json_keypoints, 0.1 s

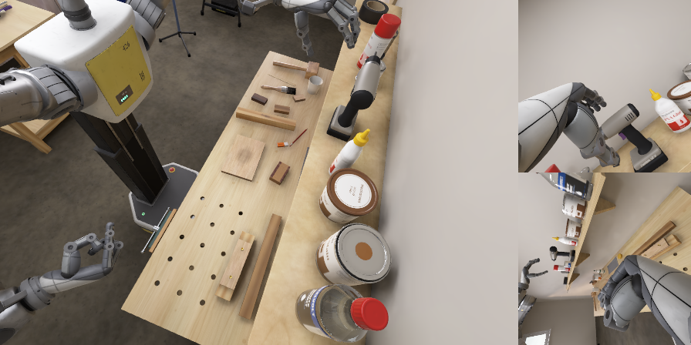R 406 -455 494, -12 98 15, 84 18 -51, 0, tips 23 48 87, 19 51 134, 6 47 80, -11 43 71. L 724 71 722, 63 -4 -77, -77 13 -63, 91, tips 10 2 134, 25 -105 136, 6 -104 135, -11 -105 131. Camera 721 -499 1054, -8 49 -87, 93 34 10
{"right": {"points": [419.6, -572.6, 475.7, 397.1, -456.7, 499.1, 414.0, -453.1, 489.0], "thumb": [22.6, 48.0, 86.6], "index": [18.6, 51.4, 134.4], "middle": [6.5, 46.8, 80.3], "ring": [-10.6, 43.3, 71.1]}, "left": {"points": [648.7, 76.0, 815.0, 682.0, 78.5, 687.2, 766.8, 64.2, 756.9], "thumb": [9.9, 2.4, 134.1], "index": [25.2, -104.6, 135.5], "middle": [6.4, -104.3, 135.2], "ring": [-11.2, -104.8, 131.3]}}

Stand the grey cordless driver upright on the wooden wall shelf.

{"right": {"points": [420.3, -573.1, 475.3, 397.9, -457.1, 498.7, 414.7, -453.6, 488.5], "thumb": [22.8, 48.7, 87.3], "index": [18.4, 51.5, 134.2], "middle": [6.6, 46.6, 80.1], "ring": [-10.6, 43.3, 71.0]}, "left": {"points": [642.3, 77.0, 814.7, 674.2, 79.9, 686.4, 760.1, 65.7, 755.7], "thumb": [9.6, 2.4, 134.0], "index": [25.2, -104.7, 135.5], "middle": [6.3, -104.5, 135.2], "ring": [-11.1, -105.0, 131.3]}}
